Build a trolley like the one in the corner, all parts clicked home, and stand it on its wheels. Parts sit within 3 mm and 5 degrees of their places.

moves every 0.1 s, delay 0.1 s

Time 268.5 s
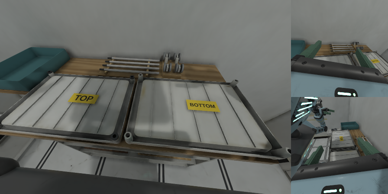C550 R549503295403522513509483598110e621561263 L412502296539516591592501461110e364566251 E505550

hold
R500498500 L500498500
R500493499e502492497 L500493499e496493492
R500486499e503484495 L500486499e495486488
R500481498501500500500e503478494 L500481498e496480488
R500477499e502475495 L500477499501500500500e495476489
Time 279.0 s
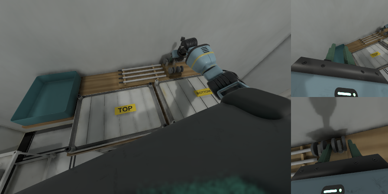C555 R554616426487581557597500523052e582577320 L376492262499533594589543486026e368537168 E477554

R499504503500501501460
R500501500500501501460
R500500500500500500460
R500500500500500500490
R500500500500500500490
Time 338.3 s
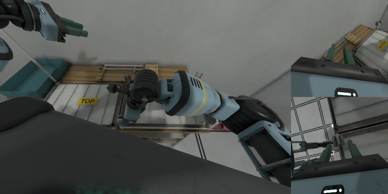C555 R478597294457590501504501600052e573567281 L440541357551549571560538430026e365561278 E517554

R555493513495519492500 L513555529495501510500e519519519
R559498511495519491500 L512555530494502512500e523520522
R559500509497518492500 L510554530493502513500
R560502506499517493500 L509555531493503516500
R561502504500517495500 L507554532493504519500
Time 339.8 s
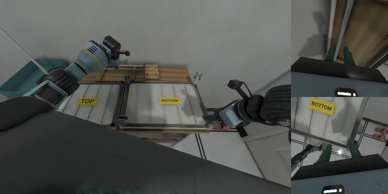C555 R571596295485592537590497544052e635558229 L443616403482590539499539408026e415570314 E517554

R530511493505517505500
R512514502502510502500
R503510505501505501500
hold
hold
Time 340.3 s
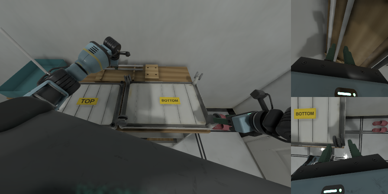C555 R582600293489588546597501523052e639555210 L443616403482590539499539408026e416570314 E517554

R500500499
hold
hold
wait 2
L501500500
hold
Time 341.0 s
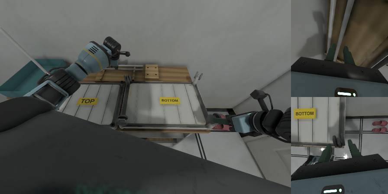C555 R582600293489588546597500523052e639555211 L443616404482590539499539408026e416570314 E517554

hold
hold
L499509504
L497518509
L497522510
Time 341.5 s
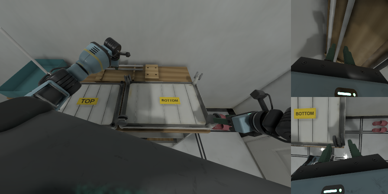C555 R582600293489588546597500523052e639555211 L443619405482590539499539408026e417571315 E517554

L497518509
L498511505501500501500
L499505502501500501474
L500501500500500500500
hold
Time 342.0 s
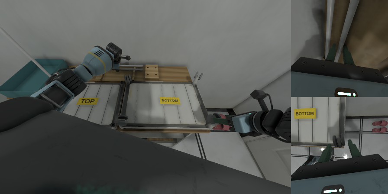C555 R582600293489588546597500523052e639555211 L441625408481590539499540408016e422572315 E517554

hold
hold
hold
L501489499499501498500
L501477496498504495500
L502469485497510489500
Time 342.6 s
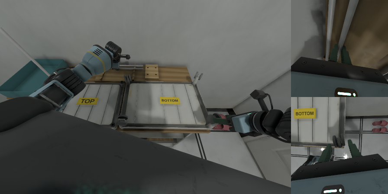C555 R582600293489588546597500523052e639555211 L442622407484591539498539408012e421571315 E517554

L505468471496516483500
L505467458494519481500e450506479
L506468450493521481500
L508469444492521481500
L508470441491521482500
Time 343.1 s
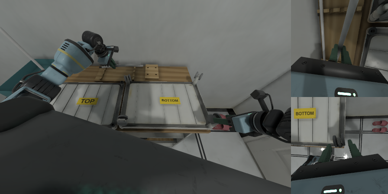C555 R582600293489588546597501523052e639555211 L445604388523593530480535408012e398571307 E517554

L507472438490520483500
L507473438489518485500
L508474436487517485500
L508476436486516486500
L508477435485515486500
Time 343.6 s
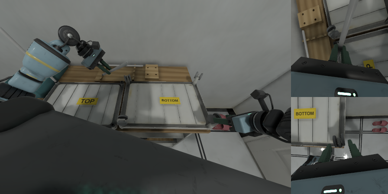C555 R582600293489588546597500523052e639555211 L449590354555583500458527413012e381570294 E517554

L508477434484513486500
L508479434483511486500
L509480434481510486500
L510482434479509485500
L510484435478507485500
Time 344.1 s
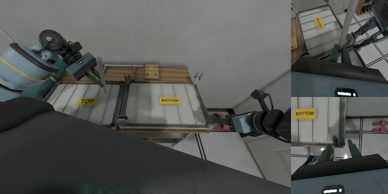C555 R582600293489588546597500523052e639555211 L454578319570561464445514418012e371568283 E517554

L511487438478505484500e485500472
L510491443477505483500e488506472
L507500461481504486500
L504508480488503490500
L502507493494502494500
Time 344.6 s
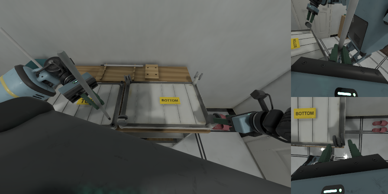C555 R582600293489588546597500523052e639555211 L459575292577523441440501420012e364569269 E517554

L500503498
hold
hold
hold
L499505501
L498511501
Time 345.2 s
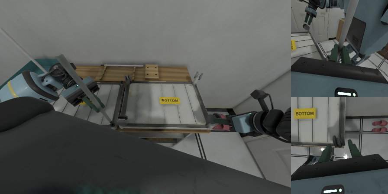C555 R582600293489588546597500523052e639555211 L459576291577519440438500421012e365573267 E517554

L499512501
L500510500501500501500
L500510500
L500511500
L500512500
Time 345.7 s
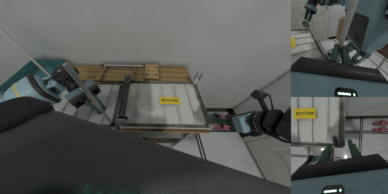C555 R582600293489588546597500523052e639555211 L459582291577520440439500421012e365575266 E517554

L500515500
L500516500
L500515500
L500514500
L500513500
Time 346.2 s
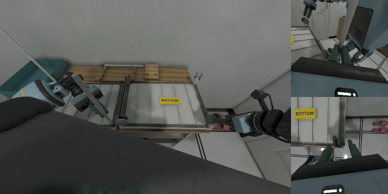C555 R582600293489588546597500523052e639555211 L459590291577520440439500421012e366578265 E517554

L500512500
L500514500
L500514500
R500500501
L500511500
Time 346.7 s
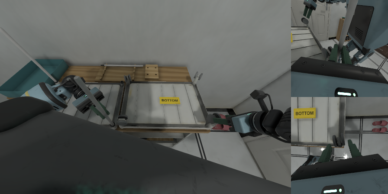C555 R582601293489588546597500523052e639555211 L459592291578517439438501421013e367581265 E517554

hold
L500510500
L500505500501500501500
L500502500500500500520
L500501500
hold
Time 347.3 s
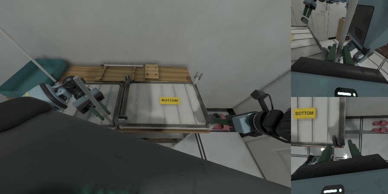C555 R582600293489588546597500523052e639555210 L459592291578517439438500421028e367581264 E517554

hold
L499499502
L491497508
L484496515501499501500
L485497529502493506500
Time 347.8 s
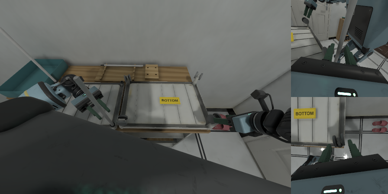C555 R582600293489588546597500523052e639555210 L456591293578517440439501421032e367580265 E517554

L491499543504487512500
L500501555505483516500
L507503561505482517497
L510505564504483518500
L509506565505483518500
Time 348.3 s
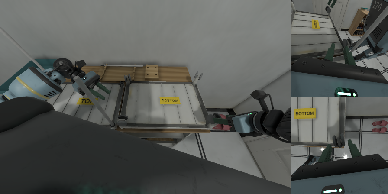C555 R582600293489588546597500523052e639555211 L454592320583541463462494408029e368575273 E517554

L508507565506484519500
L506509565507486520500
L503510565508488521500
L500512565509488521500
L497513564512489522500
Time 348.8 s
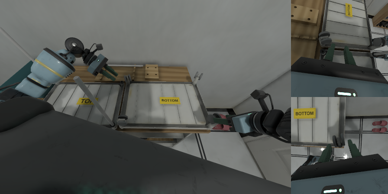C555 R582600293489588546597500523052e639555211 L457596355569572490489496401029e382575292 E517554

L494514563513491523497
L490514563515492523500
L488516562517493523500
L485517558519494523500
L483518555520494522500
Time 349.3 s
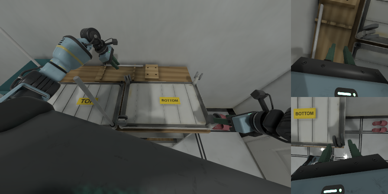C555 R582600293489588546597500523052e639555211 L451603389533592520502521402026e399568308 E517554

L482520550520494521500
L482522546520495519500
L488522534515496514500
L494521521510497509500
L498514510505498505500
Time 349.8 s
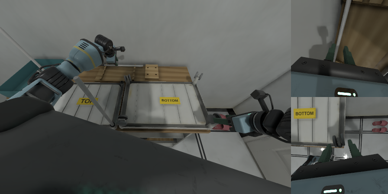C555 R582600293489588546597500523052e639555210 L442613412500587550500550413026e411567314 E517554

hold
L501501500
hold
hold
hold
L500509505
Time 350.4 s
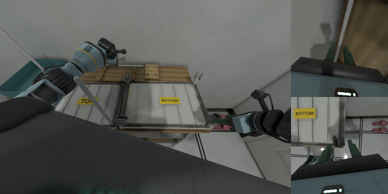C555 R582600293489588546597500523052e639555210 L442616414497585552499552415026e413569314 E517554

L500518510
L500521512
L500519512500501500500
L499512507
L500504502500500500474
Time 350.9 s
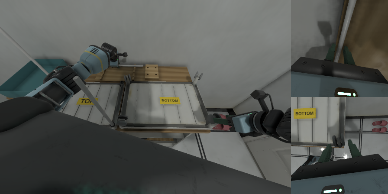C555 R582600293489588546597500523052e639555210 L442625419498586551499551414027e422569316 E517554

hold
L500502501
hold
hold
hold
L500489500501500498500
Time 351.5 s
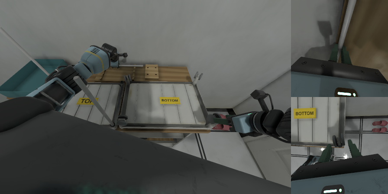C555 R582600293489588546597500523052e639555211 L442625419498586552499552414012e423569317 E517554

L499479499502501496500
L497476494506502491500
L496478488509503487500
L494477484511504485500
L495474478513506482500
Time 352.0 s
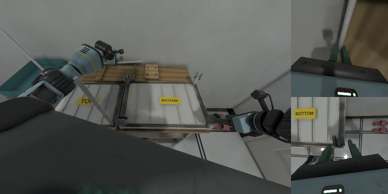C555 R582600293489588546597501523052e639555210 L441616416509581558503558419012e409570312 E517554

L497471470514509478500
L501467464511511476500
L505464461507512475500
L510464460501513475500
L513466461496513475500
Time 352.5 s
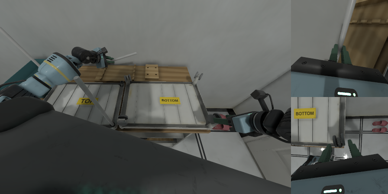C555 R582600293489588546597500523052e639555211 L441600400546556568517570431012e381572293 E517554

L515467464493512475500
L517469467490512476500
L518471469487511477500
L518473472485509477500
L518476475484507477500
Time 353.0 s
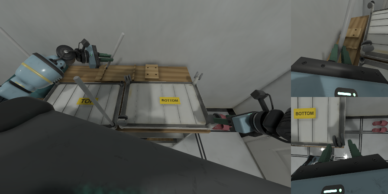C555 R582600293489588546597500523052e639555210 L449583381580536548528549417012e373570284 E517554

L518480477483506478500
L517485481483505479500
L515491485484504479500
L510501490489503484500
L505508495494502490500
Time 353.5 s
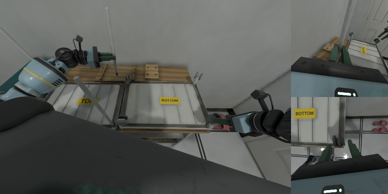C555 R582600293489588546597500523052e639555211 L458573369594511532531508405012e375577282 E517554

L502506498497500495500
L501503500499500498500
L500500500
hold
hold
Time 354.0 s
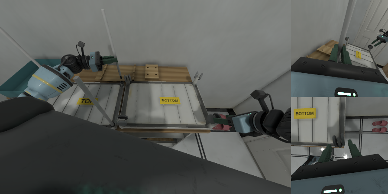C555 R582600293489588546597500523052e639555210 L459576368595503530530500404012e377582281 E517554

L500501500
L499505499
L499510498
L499512498
L499511499
L500510500
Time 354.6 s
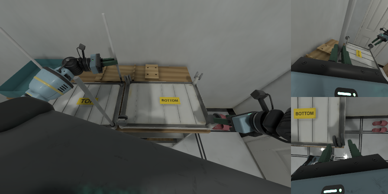C555 R582600293489588546597500523052e639555210 L459579367595503530530500404012e377583280 E517554

L500511500
L500513500
L500515500
L500516500
L500516500
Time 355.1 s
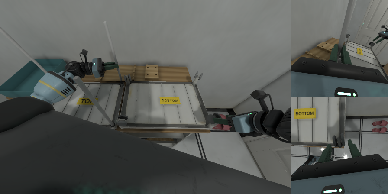C555 R582600293489588546597500523052e639555210 L459586367595503530530500404012e379587279 E517554

L500514499
L500512499
L500514500
L501516501
L501516500499500502500
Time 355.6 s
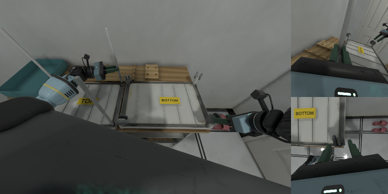C555 R582600293489588546597500523052e639555211 L459590368595501530530501405012e381590279 E517554

hold
hold
L500508500499500502500
L500502500500500501520
L500501500
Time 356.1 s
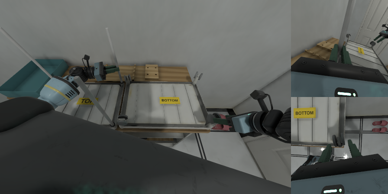C555 R582601293489588546597501523052e639555211 L459590368595500530530500405012e381590279 E517554

L500498500
hold
L499499499
L490500497
L481498495499500500500
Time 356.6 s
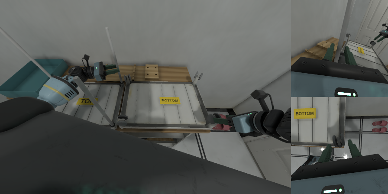C555 R582600293489588546597500523052e639555211 L459590367595501530530501405032e381590278 E517554

L478490493492500502500
L481479492484500504500
L490469492479503506500
L497464493476506508503
L500461494475507509500
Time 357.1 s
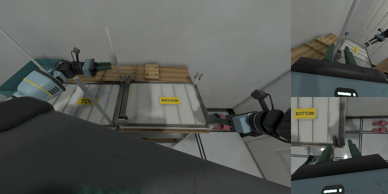C555 R582600293489588546597500523052e640555211 L450582364596511527529483406032e371577276 E517554

L501461493474507510500
L503461492475507511500
L504460492476507512503
L507461492476507513500
L509462491477507515503
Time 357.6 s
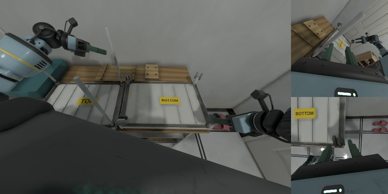C555 R582600293489588546597500523052e639555211 L451561359593537503524446419038e372560288 E517554

L511464490480505518500
L513469489483503520500
L516478490488500523500
L518490491493496525505
L518504493500491525500
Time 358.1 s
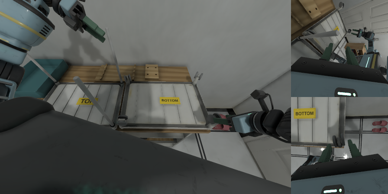C555 R582600293489588546597500523052e639555211 L457544354575563480541432440041e387548305 E517554

L517516496506488523500
L515524498510485519500
L513529500512482517503
L511532501513481515500
L510534502514480514500
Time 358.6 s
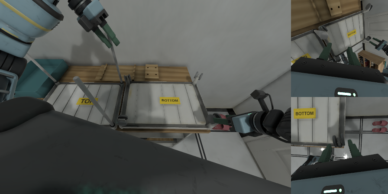C555 R582600293489588546597500523052e639555211 L466552352546589503578461451049e390543308 E517554

L509536502514479512500
L508537502514479510503
L507537503514478508500
L506537504514477507500
L504539504513476506500
